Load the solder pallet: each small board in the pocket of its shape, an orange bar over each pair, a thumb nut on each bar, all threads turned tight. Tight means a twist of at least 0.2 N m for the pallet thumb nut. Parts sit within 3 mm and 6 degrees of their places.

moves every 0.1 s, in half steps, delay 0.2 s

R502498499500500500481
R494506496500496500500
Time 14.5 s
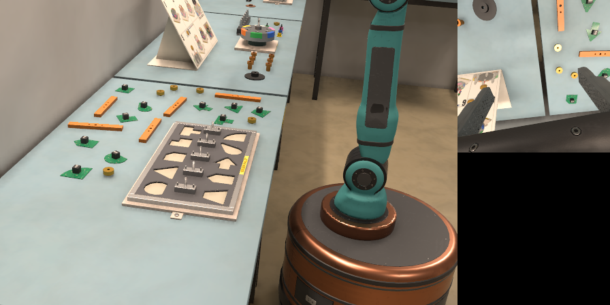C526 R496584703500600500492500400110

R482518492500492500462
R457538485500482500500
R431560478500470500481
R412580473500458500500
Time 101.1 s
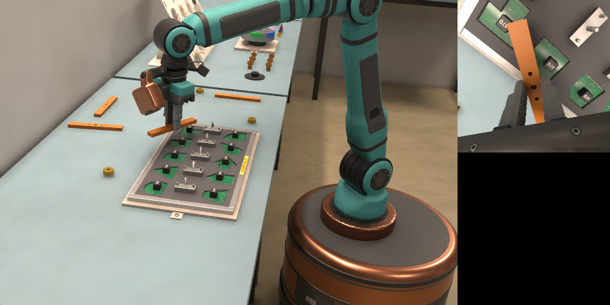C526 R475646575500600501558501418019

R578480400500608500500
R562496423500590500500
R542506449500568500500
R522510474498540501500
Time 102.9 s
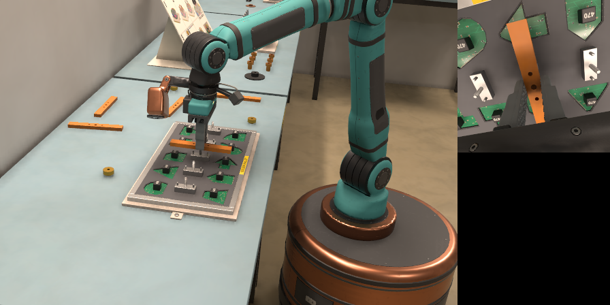C526 R490649554500600500483500401019

R503510501
R503506501
R503504501
R503502501500500500517
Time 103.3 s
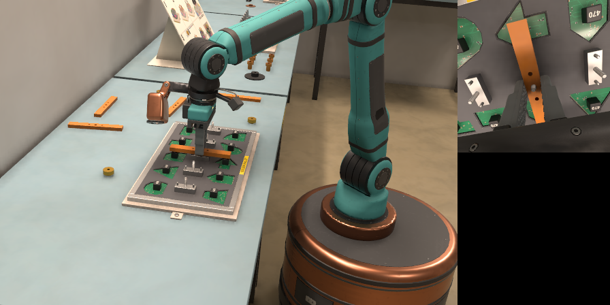C526 R490652554500600500483500401019

hold
hold
hold
R501494504
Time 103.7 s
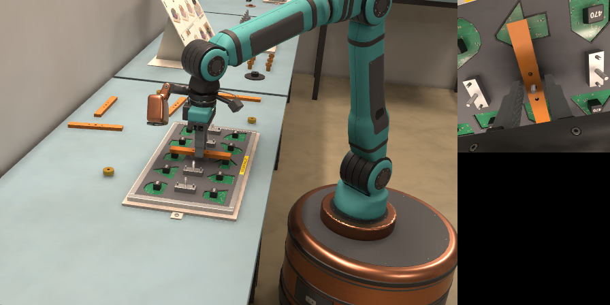C526 R490652554500600500483500401036

R501480504
R502462506
R497438520500498500500
R492426544500494500500
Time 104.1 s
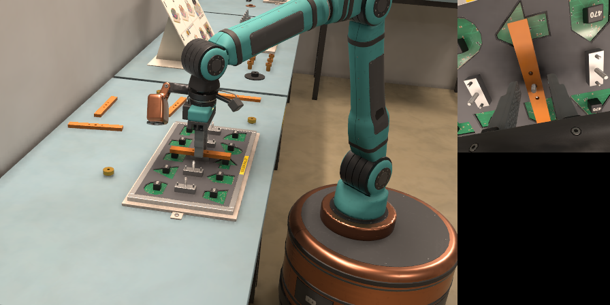C526 R490649554500600500483500401036

R485442580500484500500
R479470608500472500500
R474494627500456500500
R472506634500446500500
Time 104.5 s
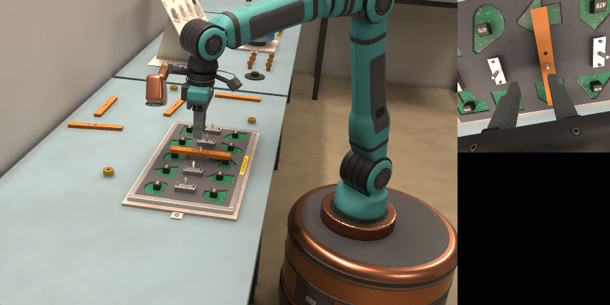C526 R487641567500600500493500400036

R471512637500438500500
R473514636500436500500
R473514636500434500500
R473514636502434499500
